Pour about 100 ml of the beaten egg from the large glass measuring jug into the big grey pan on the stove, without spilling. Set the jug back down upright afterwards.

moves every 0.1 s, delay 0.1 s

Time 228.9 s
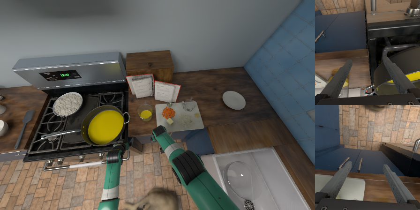C562 R502701283500600500401500487080e523597246 L443700285494588547401500487080e454628198

hold
R496500508503500502500 L500498498501500500500
R489499521509500505500 L501495496503500500500
R486497533513500507500e510522488 L501491493504500501500
R488494539516500508500e516532481 L501488492505500501500
R494491541517500509500 L501485491506500501500
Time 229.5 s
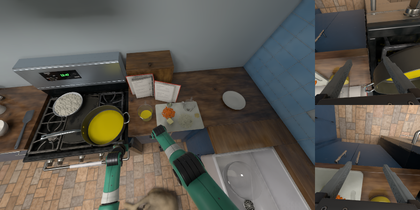C562 R498700291494599510401496487080e524599245 L443698284493586550401500487080e454629195

R504486542519500509500 L501481491507500501500
R514481542521500508500 L501477493509500501500
R525476537523501507500 L500472498509500501500
R534471530524501506500 L500470504510500501500
R543465521524501504500 L498468512510500501500
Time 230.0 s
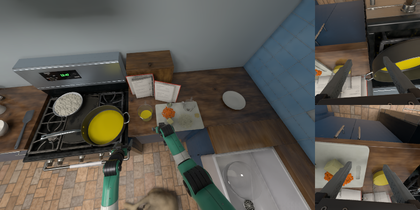C562 R502693308483591537402488485080e535614234 L443689281492580560401500487080e456631185

R549461511524502502500 L498468517510500501500
R552459497523502500500 L498469519509500501500
R552461484520503499500 L498471519508500501500
R546466474517503498500 L498475517507500501500
R537473472512502498500 L498480514506500501500
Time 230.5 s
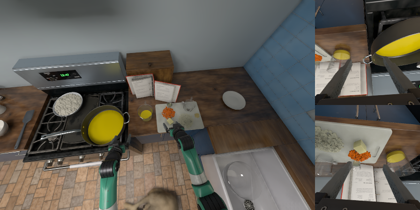C562 R523677309482574565402490483080e549628213 L442676288491571570401500487080e456631184

R523484480508501498500 L499487509
R511493490
hold
hold
hold
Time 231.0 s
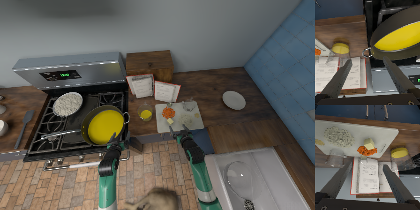C562 R531671302484568572401494484080e554631199 L442671291491568573401500487080e456631186

B502501503
B508504509
B516508519
B524512529
B532517539
B539521547
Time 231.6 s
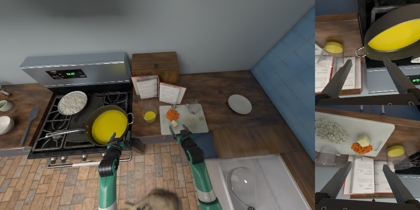C562 R528672304483568571402494482080e553632201 L440673291489568573401500485080e455632186

B545524555
B550527561
B555530567
B558533572
B560534575
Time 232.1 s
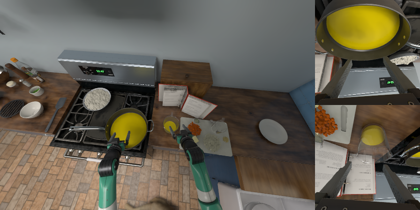C561 R527670307483568571402494482080e552630204 L439670294489568573401500485080e455630189

B562535577
B563535577
B562535577
B561535575
B558533573
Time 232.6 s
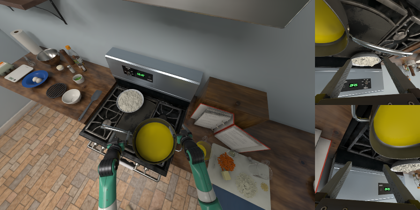C561 R526671305484568572402494483080e549630202 L437671293490568573401500487080e451630188

B555531568
B550528562
B545524555
B539521548
B533517540
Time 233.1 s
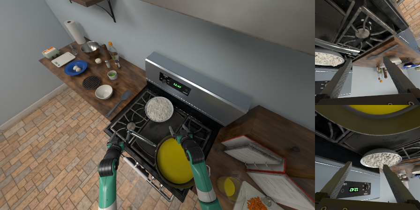C562 R528673304483568571402494482080e553632201 L440673291489568573401500486080e456632186

B526513531
B518508522
B509504512
hold
hold
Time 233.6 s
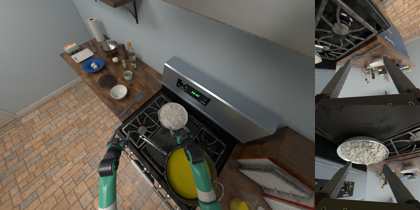C561 R534668301485568572401494485080e556627198 L445668291491568573401500488080e458627185

hold
hold
hold
R499494506503503504460
R498488513507507510460
R498477523514514521460
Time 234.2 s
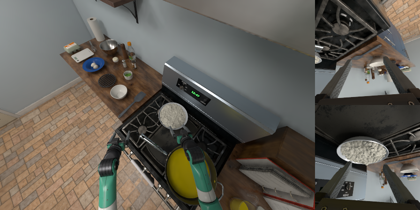C561 R534667301485567572401493485080e557627197 L446668290491568573401500488080e458627185

R500469529519520532500
R505464527522523541500
R510463520523522546500
R517466508522521549468
R523469497520518551500
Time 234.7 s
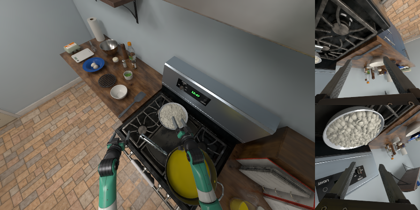C561 R535655312483539591413450504051e557627196 L446668290491568573401500488080e458627185

R529473485518516551500
R536477477516514551500
R545481469514515551500
R555484462513516552500
R565490458511519551500
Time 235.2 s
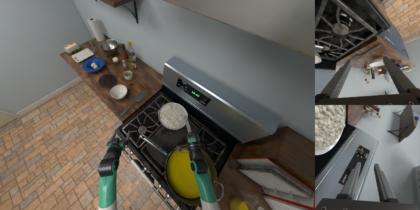C561 R548644306492503600473404501034e559628185 L445668290491568573401500488080e458627185

R573497456508522549500
R577504455506525546500
R578510453504528544500
R577513450505531542500
R576514447507533540500
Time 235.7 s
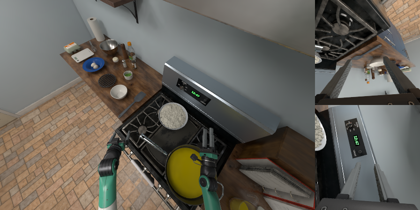C561 R577642288525496597541410486034e557625170 L445668290491568573401500488080e458627185

R574517444508536537500
R570521441508538535500
R564529438507540534500
R557537435506541534500
R547545434504543535500
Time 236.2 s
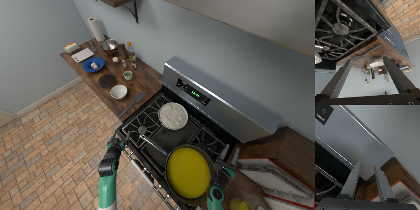C561 R608649264568513572566445448034e552623163 L446668290491568573401500488080e458627185

R538552434504544536500
R528553438504545537500
R520552442505546536500
R516543449505549533500
R515533455506551528500
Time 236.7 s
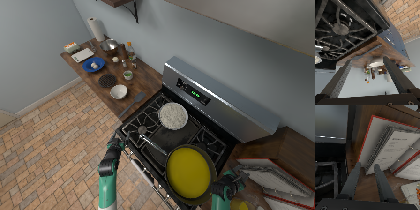C561 R625670236583551523537480409034e550624168 L446668290491568573401500488080e458627185

R517517462506554521500
R518505467505556514500
R517494473503556509500
R513488479501555506500
R507486485499545504500
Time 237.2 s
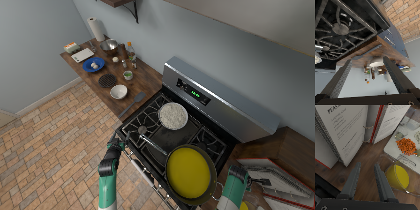C561 R632678219561574471465492407034e559628190 L446668290491568573401500488080e458627185

R502488491498533502500
R499492495498519501500
R500496498499509501500
hold
hold
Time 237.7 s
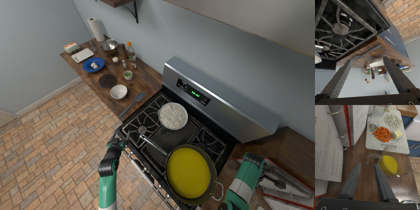C561 R633674215538575446427489432034e570625204 L446668290491568573401500488080e458627185

hold
R501508497
R503516493
R507528487
R510535482
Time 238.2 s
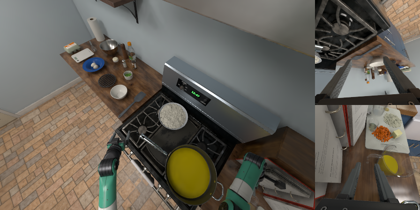C561 R634676214538575446427488433034e571625204 L446668290491568573401500488080e458627185

R512539479
R512539479
R512535480
R512530483
R510524485
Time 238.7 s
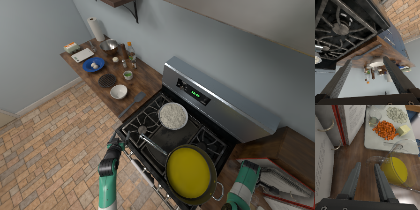C561 R638692206537575446427488433034e573625202 L445668290491568573401500488080e458627185

R509518488
R505511493
R503505497
hold
R500500500500499500466
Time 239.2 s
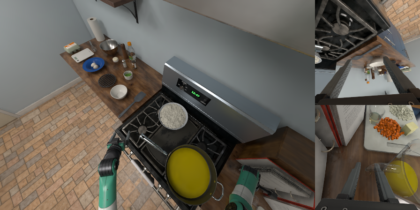C561 R642699201538575446427488433034e576624203 L445668290491568573401500488080e458627185

hold
hold
hold
hold
hold
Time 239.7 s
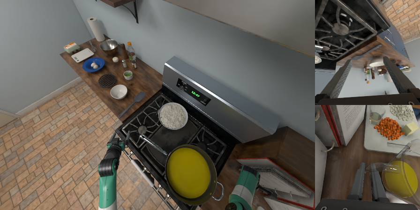C561 R642699201538575446428488432013e576624203 L445668290491568573401500488080e458627185

R501499500
R501496500
R501490500
R501480501
R500473501
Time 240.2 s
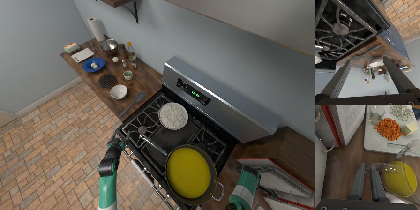C561 R642698201538575447427489432013e575625202 L445668290491568573401500488080e458627185

R499475501
hold
hold
hold
hold
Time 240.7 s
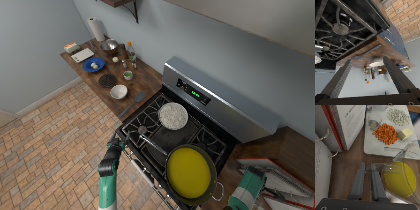C561 R642691201539575447427490432013e572626200 L445668290491568573401500488080e458627185

hold
R500498500498500502500
R499494500
R499487501
R496474505500498500500
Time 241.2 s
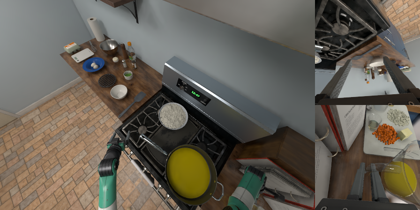C561 R642690201539575447427490432013e572626200 L445668290491568573401500488080e458627185

R493460510502496497500
R487450518505493494500
R481447524508491492500
R475449530511490491500
R470455534513489490500
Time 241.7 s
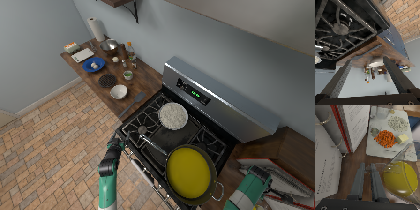C561 R638675207547576455432499427013e564627195 L445668290491568573401500488080e458627185

R466461538514488490500
R463467541514488490500
R460471543514488491500
R457475545514488492500
R454479546514488493500
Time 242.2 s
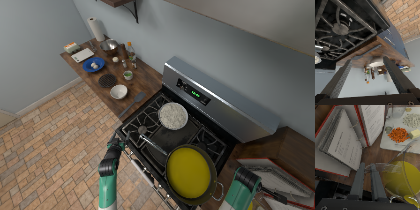C561 R623658223565573481447526419013e556628184 L445668290491568573401500488080e458627185

R453483548514489494500
R452487549512490495500
R452490549511491496500
R451492549509492497500
R451494550508493498500
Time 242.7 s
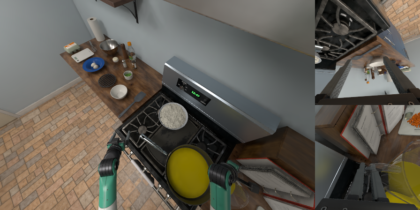C561 R603651243574567507464548420013e559627183 L445668290491568573401500488080e458627185

R452497551507494498500
R453499551506495499500
R454500550504496499500
R456500548503497500500
R464498536505498499500
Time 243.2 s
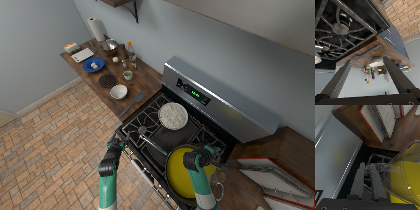C561 R583650264576562520473559424013e555627198 L445668290491568573401500488080e458627185

R477494518510499498500
R489491502514499496500
R495491493515500495500
R496491490514500495500
R496492490513500496500
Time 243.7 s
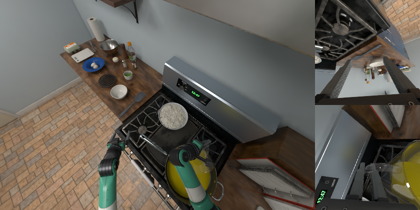C561 R574648271578554531477572434013e552626201 L445668290491568573401500488080e458627185

R496493490512500496500
R497494490511500496500
R496495490509500496500
R497497491508500497500
R497498491507501497500
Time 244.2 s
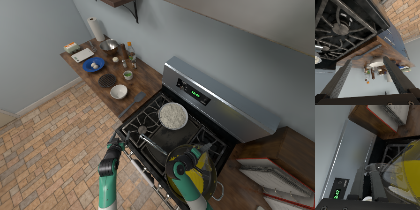C561 R572645267582541541482585450013e555627194 L445668290491568573401500488080e458627185

R498498492507501498500
R497498493506500498500
R498498494505500498500
R498499495504500498500
R499499496503500499500
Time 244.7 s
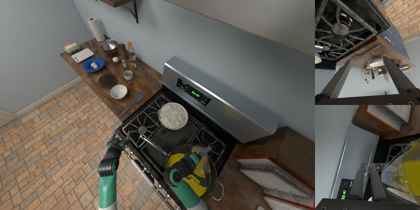C561 R571645264583533545486590460013e557628191 L445668290491568573401500488080e458627185

R499499497502500499500
hold
R499499499
R499499499501500500500
hold
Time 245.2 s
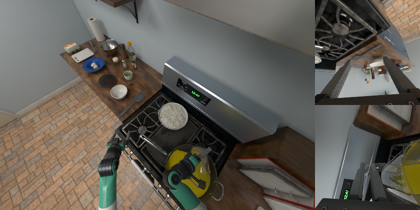C561 R571645263584530546487592463013e558628190 L445668290491568573401500488080e458627185

R500499499
R500499499500500500500
hold
R500499499501500500500
R500499499
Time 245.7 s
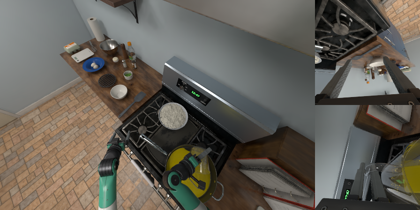C561 R571645262584529546487593464013e558628190 L445668290491568573401500488080e458627185

R500499502498500501500
R502500507493500502500
R504500513488500504500
R505501516485500505500
R505502517483500506500
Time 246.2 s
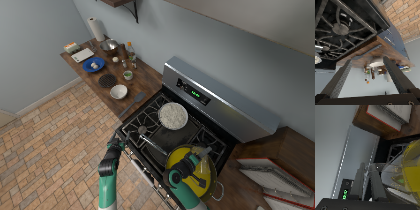C561 R571645264583533544486590459013e557628191 L445668290491568573401500488080e458627185

R505504517482500506500
R504505516482500506500
R504507514482500506500
R503508512481499507500
R503509511481499507500
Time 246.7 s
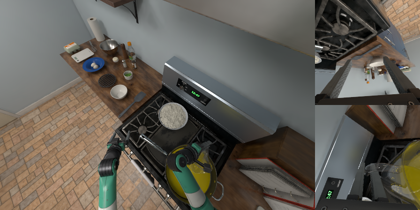C561 R573647271580550533478575437013e552627200 L445668290491568573401500488080e458627185

R502508509484500506500
hold
hold
R500499500
hold
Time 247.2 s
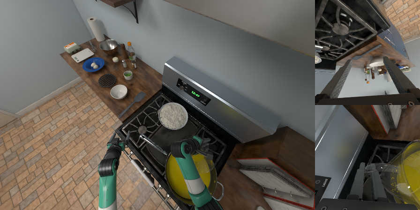C561 R574651274576561522474560425013e550625207 L445668290491568573401500488080e458627185

hold
R500499500498500500500
hold
hold
R504499494
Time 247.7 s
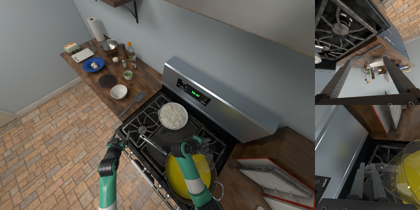C561 R575651274576561522474560424013e550625207 L445668290491568573401500488080e458627185

R511498486498500501500
R523497473
R533496463497501500500
R541497454495502500500
R545498451493503501500
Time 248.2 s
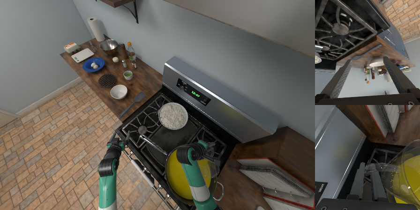C561 R581650267576562522474559424013e554627200 L445668290491568573401500488080e458627185

R547500449492505502500
R549502449491506503500
R549505449489508504500
R549508450487509504500
R548511450486510505500
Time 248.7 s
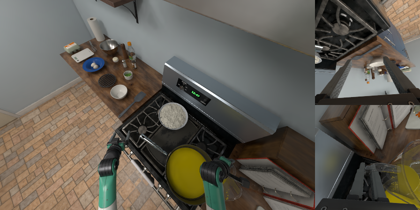C561 R601651245574566510467550420013e559627183 L445668290492568573401500488080e458627185

R548514450485511507500
R547518451483511509500
R546521452482512510500
R543525454482513510500
R540529456482513511500
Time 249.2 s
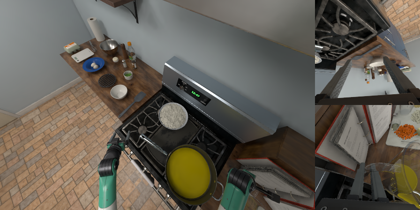C561 R622658224567573485451528418013e555627182 L445668290491568573401500488080e458627185

R536534460483513512500
R532539463483513513500
R527546467484513513500
R522552471485512513500
R515555479489509511500
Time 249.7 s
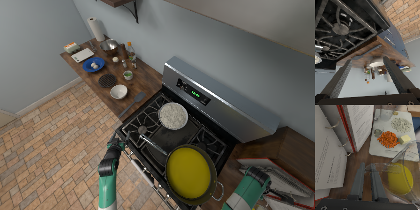C561 R637674207549575456433500426013e563627194 L445668290491568573401500488080e458627185

R509554486492506508500
R503545493
R501534497
R500521500
R500512500499500503500
